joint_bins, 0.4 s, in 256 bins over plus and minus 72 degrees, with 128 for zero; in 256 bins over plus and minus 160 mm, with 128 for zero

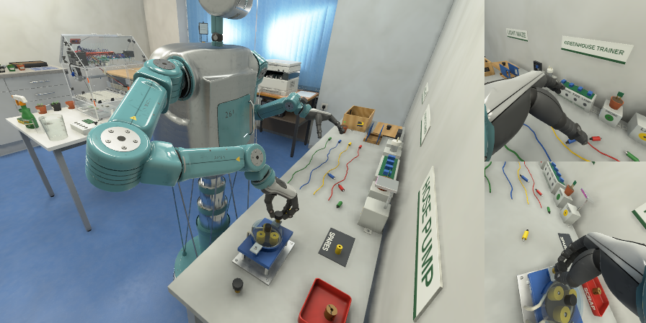R joints 73 59 -97 127 40 -49 46, 395 -163 112, 0 -1 -100, 79 61 -1, 19, tips 14 30 124, 24 64 126, 6 64 125. L joints -24 23 20 144 13 -56 79, 396 343 202, 66 -40 -63, -59 -80 -11, 96, tips 15 12 123, 21 -106 124, 4 -106 125. Torso joints 389. Base. Camera 572 -658 575, -46 74 -49, 83 55 4

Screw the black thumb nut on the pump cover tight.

112 103 142 132 105 54 207 11 129 128 128 128 128 128 128 128 128 128 128 128 128 128 128 128 255 128 128 128 128 128 128 128 128 128 128 128 128 128
